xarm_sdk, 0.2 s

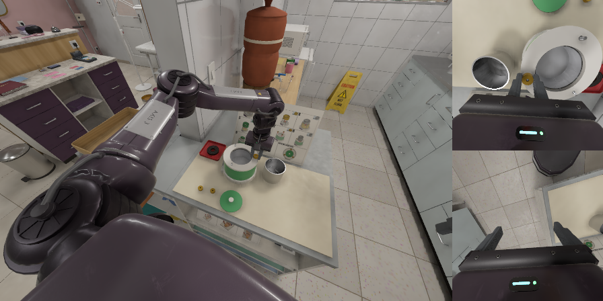R 458 -354 336, 0 0 -100, 0 100 0, 110. L 580 181 144, 0 0 -100, -16 99 0, 23. Base. Head 34 48. Camera 123 42 692, 55 37 -74, 55 -83 0
right.set_servo_cartesian([458.5, -353.5, 335.7, -179.9, 0.0, -180.0])
right.set_gripper_position(850)
left.set_servo_cartesian([580.3, 180.7, 144.2, 179.8, -0.1, -170.7])
left.set_gripper_position(178)
base.move(0.0, 0.0, 0.0)
head.move(33.6, 48.0)

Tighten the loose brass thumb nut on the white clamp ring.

right.set_servo_cartesian([458.5, -353.5, 335.8, -179.9, 0.0, -180.0])
left.set_servo_cartesian([580.4, 180.2, 143.6, 179.8, -0.1, -179.5])
left.set_gripper_position(99)
base.move(-0.1, -0.1, 0.0)
